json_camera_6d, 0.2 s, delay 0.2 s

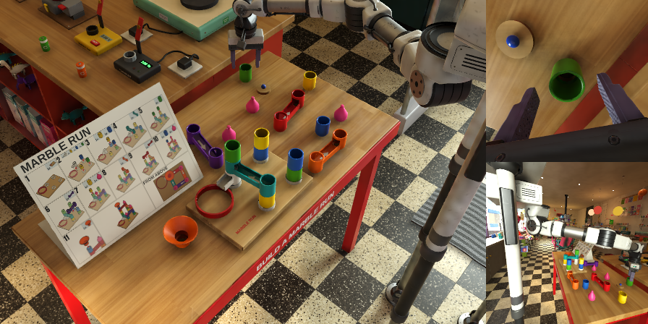R 8 -327 1738, 0 67 75, -100 5 -5, 68. Base. Camera 1145, 0 -67 -74
{"arm": {"position": [0.008, -0.327, 1.738], "rotation": [0.071, 0.745, -0.663, -0.997, 0.054, -0.046], "gripper": 0.068}, "base": [0.000, 0.000, 0.000]}

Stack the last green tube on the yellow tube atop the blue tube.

{"arm": {"position": [0.008, -0.302, 1.765], "rotation": [0.070, 0.745, -0.663, -0.998, 0.053, -0.046], "gripper": 0.068}, "base": [0.000, 0.000, 0.000]}
